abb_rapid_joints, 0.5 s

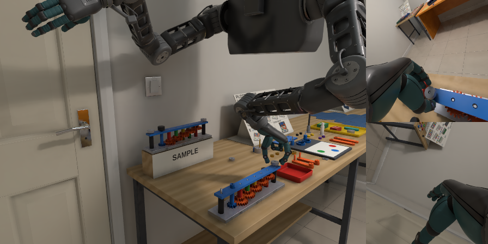R joints 63 11 -46 79 0 -80 -29, 744 -136 534, 53 -72 -44, 75 64 -15, 96, tips 15 -12 123, 21 106 124, 4 106 125, -13 107 122. L joints 41 29 -108 115 61 -100 -127, 121 127 97, 0 -1 -100, 68 -73 1, 34, tips 15 -22 124, 23 -72 126, 6 -71 125, -10 -40 66. Torso joints 634. Base. Camera 923 579 451, -62 -75 -23, -77 64 -2
T_ROB_R: MoveAbsJ [63.2,10.6,-45.6,79.3,-0.2,-79.7,-29.4], vmax, fine, tool0;
T_ROB_R: g_MoveTo 96.0;
T_ROB_R: Set_thumb [15.0,-12.0,123.1];
T_ROB_R: Set_index [21.1,105.6,124.2];
T_ROB_R: Set_middle [3.9,106.3,125.3];
T_ROB_R: Set_ring [-12.5,106.7,121.6];
T_ROB_L: MoveAbsJ [40.9,28.5,-107.8,114.8,61.2,-99.5,-127.2], vmax, fine, tool0;
T_ROB_L: g_MoveTo 34.5;
T_ROB_L: Set_thumb [14.9,-22.2,123.9];
T_ROB_L: Set_index [23.5,-71.8,125.5];
T_ROB_L: Set_middle [6.1,-71.5,125.2];
T_ROB_L: Set_ring [-9.9,-40.1,65.5];
Set_torso [633.6];
Set_base [0.0,0.0,0.0];

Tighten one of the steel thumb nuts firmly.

T_ROB_L: MoveAbsJ [28.7,47.1,-89.7,118.7,68.7,-73.7,-95.2], vmax, fine, tool0;
T_ROB_L: g_MoveTo 34.7;
T_ROB_L: Set_thumb [14.7,-22.1,123.9];
T_ROB_L: Set_index [24.0,-72.1,125.6];
T_ROB_L: Set_middle [6.0,-72.1,125.1];
T_ROB_L: Set_ring [-9.8,-39.9,64.8];
Set_base [0.0,-0.1,0.0];
